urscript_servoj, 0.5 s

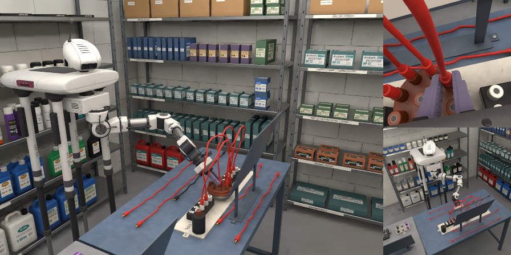R joints -51 89 95 95 -48 -53 -59, 941 33 109, 75 -1 -66, -1 -100 0, 15. Torso joints 675. Base. Camera 1472 -1234 835, -45 84 -31, 88 47 -1
servoj([-0.8942, 1.5586, 1.6633, 1.6616, -0.8441, -0.9244, -1.0312])
rq_move(219)
set_torso([0.675])
set_base([0.000, 0.000, 0.0000])

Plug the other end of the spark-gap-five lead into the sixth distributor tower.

servoj([-0.8442, 1.5773, 1.6623, 1.5700, -1.0165, -0.9653, -0.9143])
rq_move(255)
set_torso([0.674])
